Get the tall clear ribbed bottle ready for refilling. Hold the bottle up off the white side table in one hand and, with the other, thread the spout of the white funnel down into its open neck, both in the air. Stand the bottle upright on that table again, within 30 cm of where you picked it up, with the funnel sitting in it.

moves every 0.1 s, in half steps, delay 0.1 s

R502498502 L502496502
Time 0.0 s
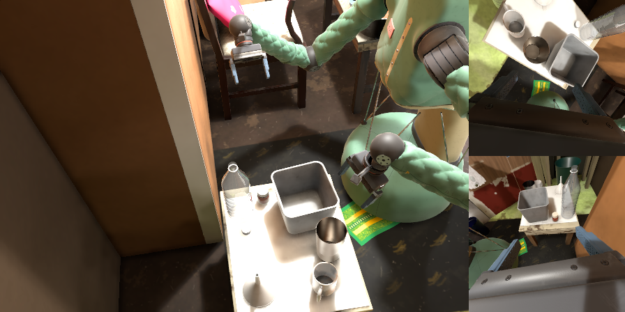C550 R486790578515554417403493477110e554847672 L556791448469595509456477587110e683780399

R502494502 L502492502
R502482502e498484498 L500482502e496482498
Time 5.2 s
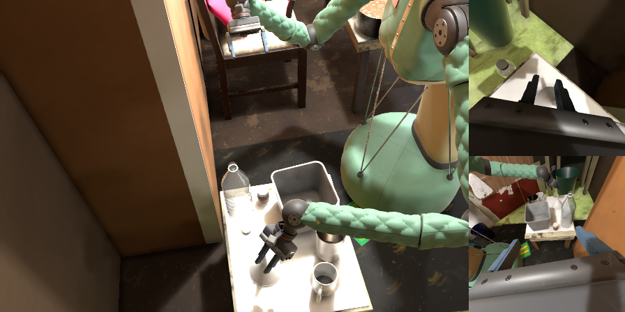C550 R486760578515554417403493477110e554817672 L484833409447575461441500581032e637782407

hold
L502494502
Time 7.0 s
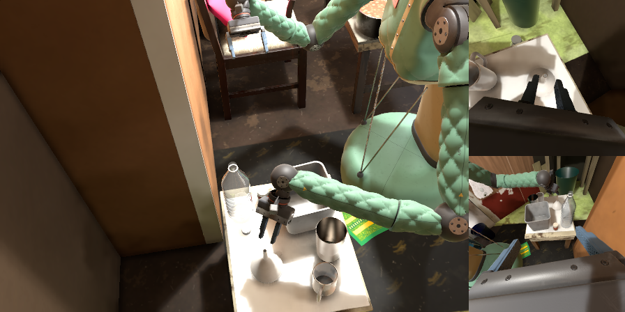C550 R486760578515554417403493477110e553817672 L489831432470579447413500550032e626801424

L500504500500494500500
L500500498
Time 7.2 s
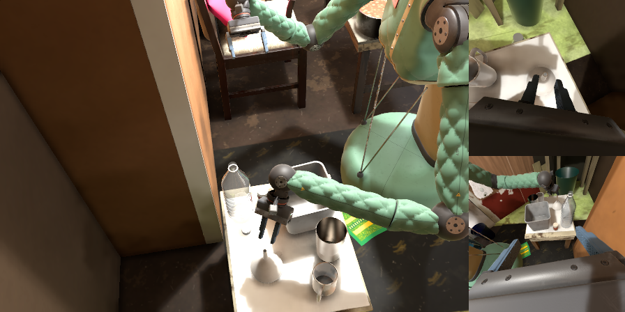C550 R486760578515554417403493477110e554817672 L489832432471579446412500548032e625802425

hold
hold
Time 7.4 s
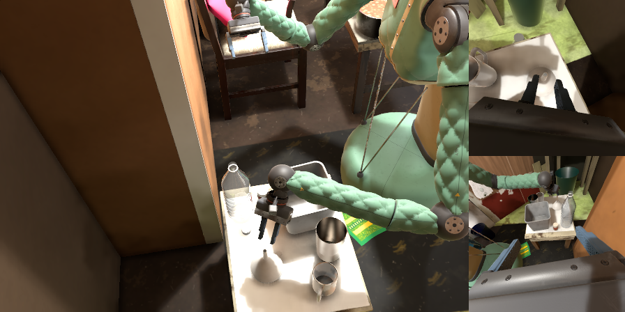C550 R486760578515554417403493477110e554817672 L489832431471579446412500548032e625802425

hold
L502502500500498500497
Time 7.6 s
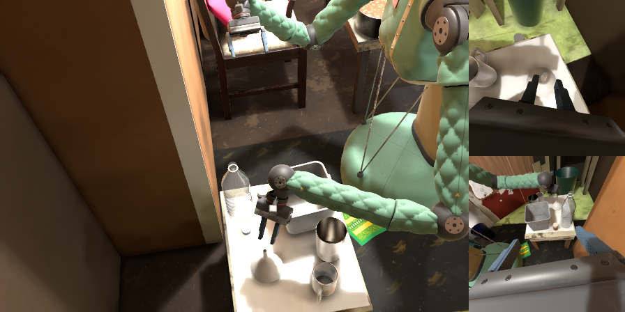C550 R486760578515554417403493477110e554817672 L489832431471579446412500548032e625802425

L502510498
L500526492500494500497
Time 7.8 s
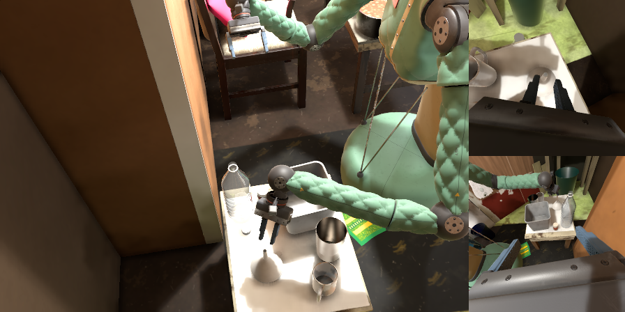C550 R486760578515554417403493477110e554817672 L489834431472579446412500547029e625803425

L498542484502490500500
L494550478502492500497
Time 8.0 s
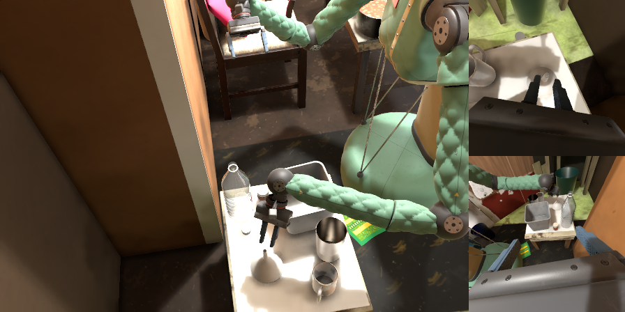C550 R486760578515554417403493477110e553817672 L489839429474580445410500543026e624804426

L490550472500494500500e490516520
L490542472
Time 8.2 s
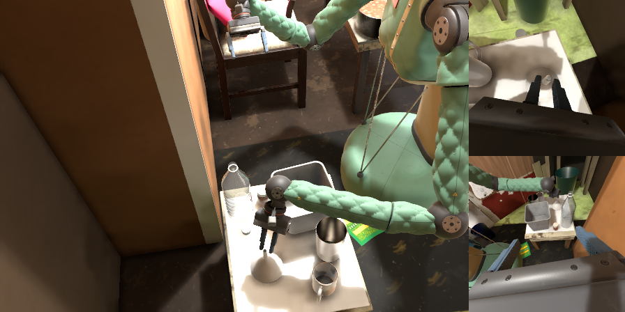C550 R486760578515554417403493477110e554817672 L487845426475580445409500541023e624806428

L492534476
L494518486
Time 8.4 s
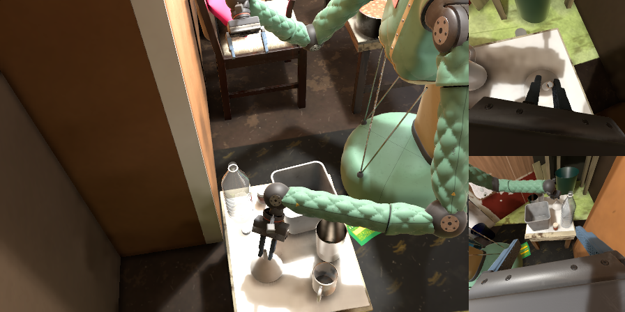C550 R486760578515554417403493477110e554817672 L486849423476580445409500541023e624806429

L498506494
L500500498
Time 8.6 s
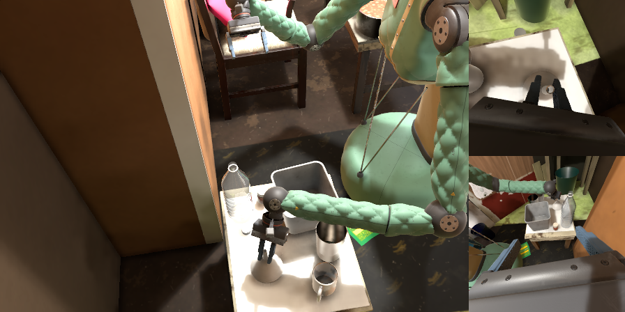C550 R486760578515554417403493477110e554817672 L486850422475580445409500541023e623806429

hold
hold
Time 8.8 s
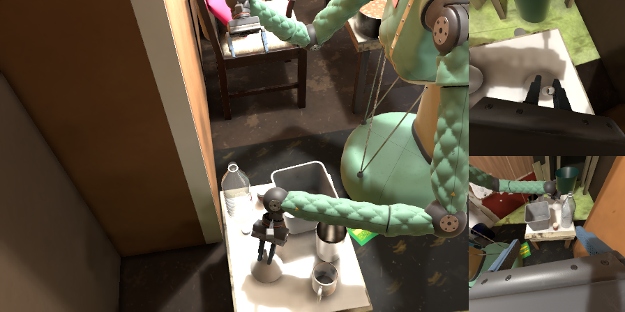C550 R486760578515554417403493477110e554817672 L486851422475580445409500541023e623806429

L500496502500500500497
hold
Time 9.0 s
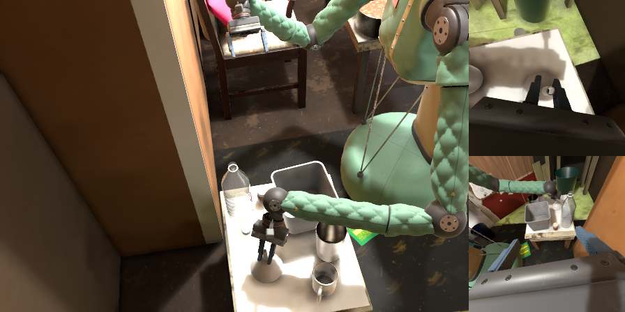C550 R486760578515554417403493477110e554817672 L486851422475580445409500541023e623806429

hold
L502496502500500500497
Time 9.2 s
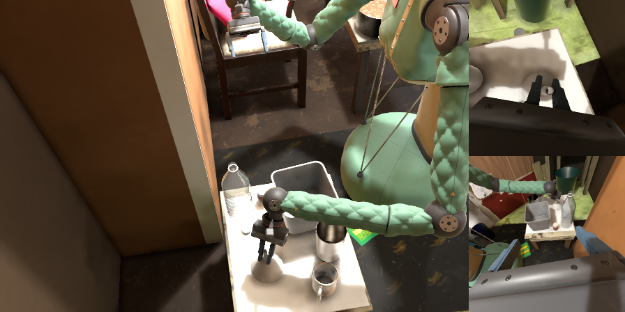C550 R486760578515554417403493477110e554817672 L486851422476580445409500541020e623806429

hold
L502494500500500500497
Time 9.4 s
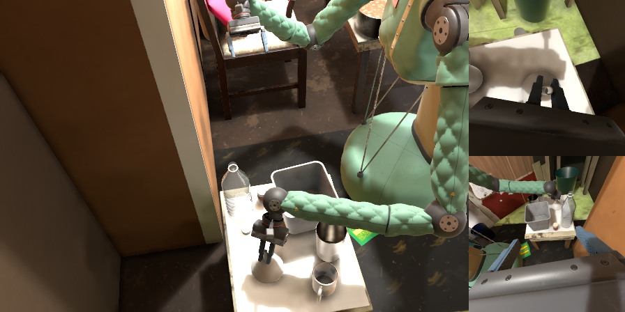C550 R486760578515554417403493477110e554817672 L486851422476580445409500541017e623806429

hold
hold
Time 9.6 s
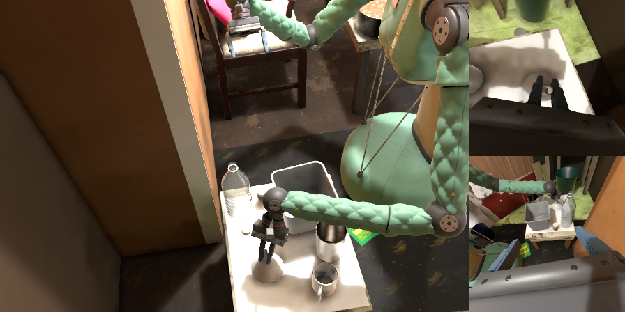C550 R486760578515554417403493477110e554817672 L486850422476580445409500541016e623806429

hold
L500490502
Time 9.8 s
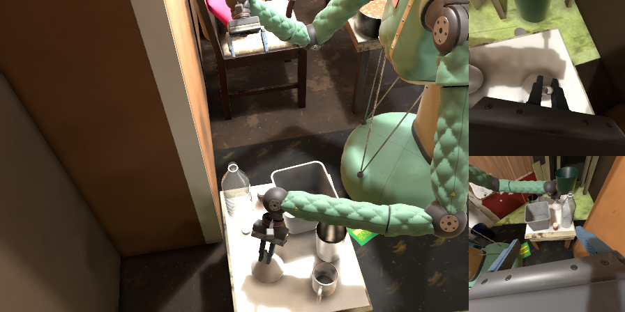C550 R486760578515554417403493477110e554817672 L486850422476580445409500541016e623806429

L500480502
L502460500
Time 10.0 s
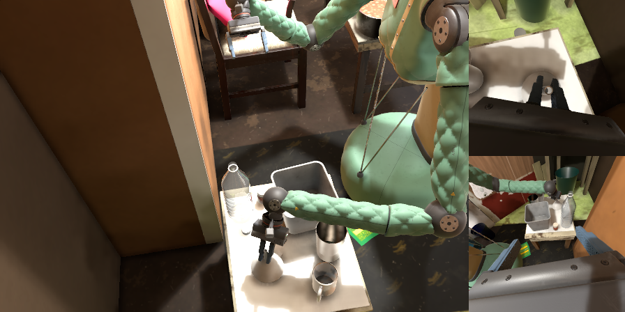C550 R486760578515554417403493477110e554817672 L486850422476580445409500541016e623806429

L502442500
L500432500e488490492
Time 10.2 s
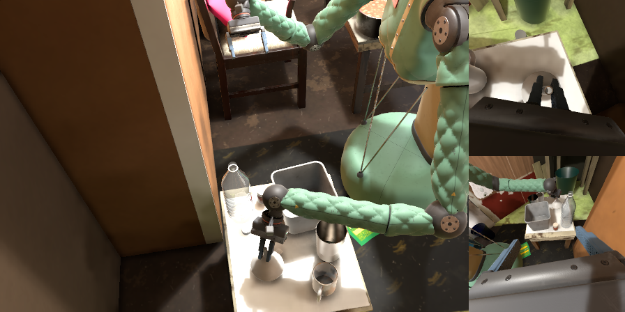C550 R486760578515554417403493477110e554817672 L486843422475580445409500541016e623804427

L502436502
L502452502
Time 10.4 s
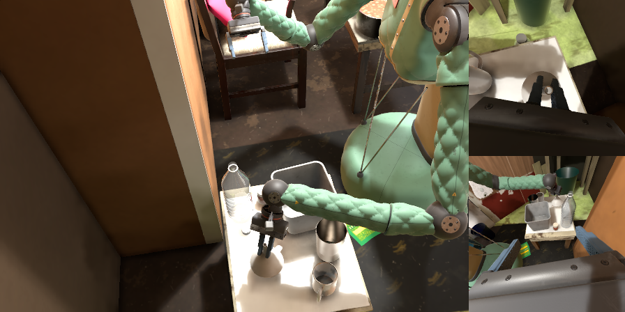C550 R486760578515554417403493477110e554817672 L486836422476580445409500541016e622803426

L500472500
L500486500
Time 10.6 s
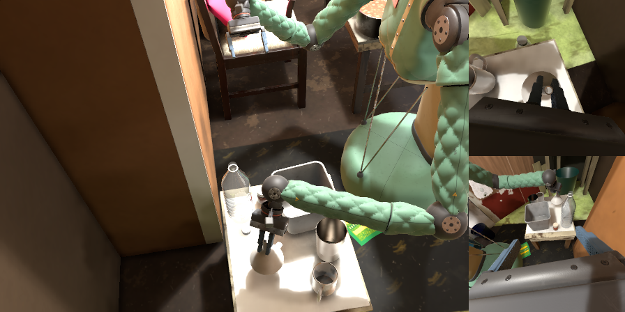C550 R486760578515554417403493477110e554817672 L486834422476580445409500541016e622802425

hold
hold
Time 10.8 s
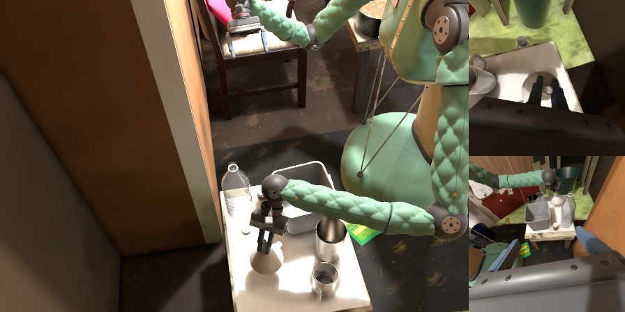C550 R486760578515554417403493477110e554817672 L486833422476580445409500541016e622802425

hold
R500498494498500498500 L500490504500500502500
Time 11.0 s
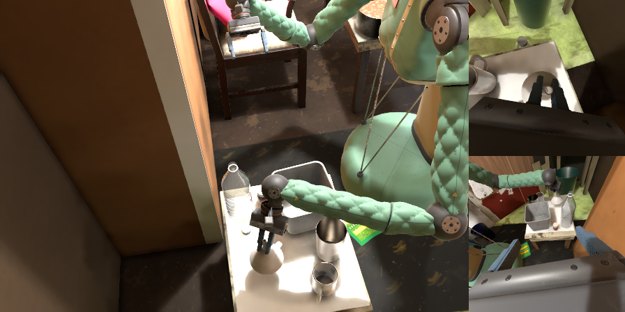C550 R486760578515554417403493477110e554817672 L486833422476580445409500541016e622802425

R498498482496500494500 L500482506504500506500
R494500456492500488500 L498470512508504514500
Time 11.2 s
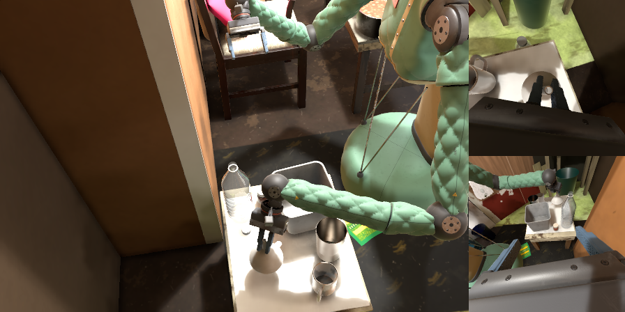C550 R486760577516553417403494477110e554817672 L486832423475580445409499541016e622802425

R489502430486500482485 L496458518512506522500
R483504410484500478500 L496448526516508526500
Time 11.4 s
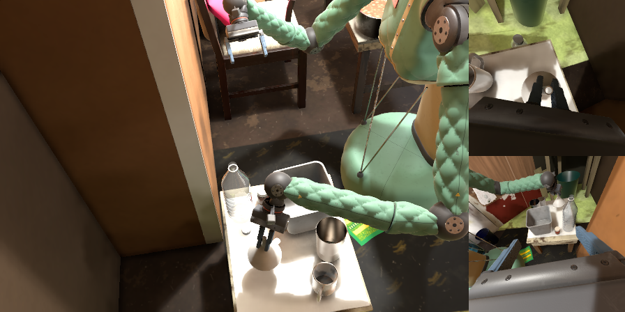C550 R484760568520547414403500477110e553819664 L485827425466580450410489543016e625802424

R479504402484500476470e491512406 L496442532518510528500e530508504
R479504396482498476500e493510398 L498434536520510530500e532512508
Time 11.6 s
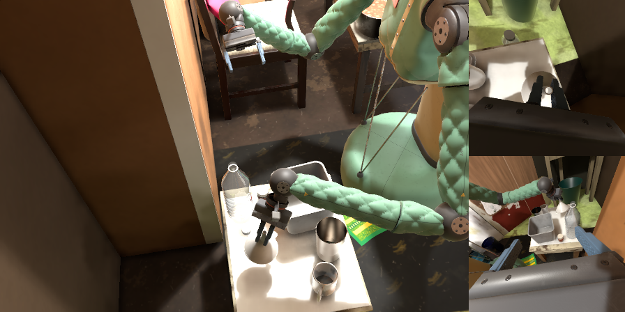C550 R482761560523542412403505477095e552819660 L485823427459580455413480544016e627801424

R479502398482500476480e497506404 L498432540520508530500e530512510
R479500400484500476500e499502408 L498430544518508530500e526510512
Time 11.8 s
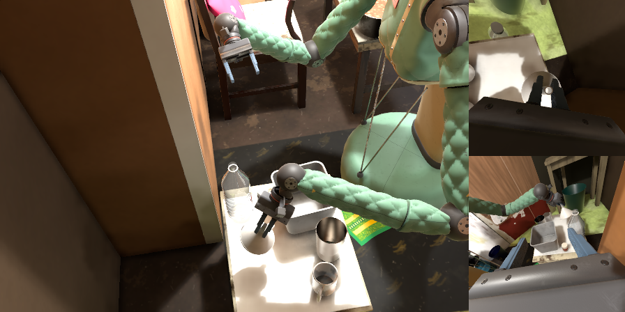C550 R480762548528534410404513475070e552820648 L484816431449577463417467545016e631803424

R479502400482500476485e501500406 L500428548518510530500e524514514
R481500400482500474500e505498406 L500426550518510530500e518516516
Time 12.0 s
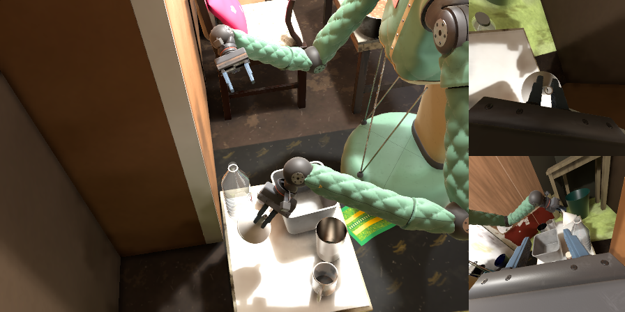C550 R477762535531523408406522474049e552820634 L484807437437572472425452545016e636804426

R485498404482500474485 L498424552518510530500e514520520
R491496416482502474500 L499424554518508528500e510520524
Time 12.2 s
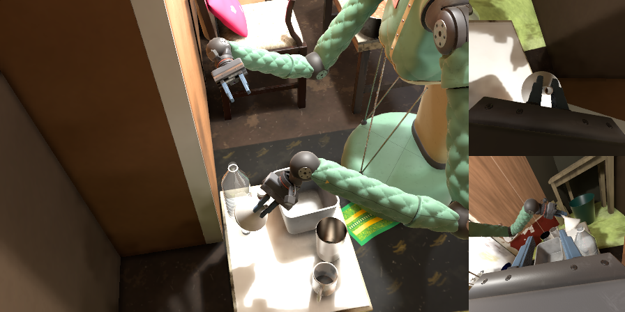C550 R475762523534513407409530471034e553820623 L484799443428566479433441544016e638806428

R495496432482502476492 L501428556518508528500e508522526
R500494450484500480500 L499424558518510530500e506524530
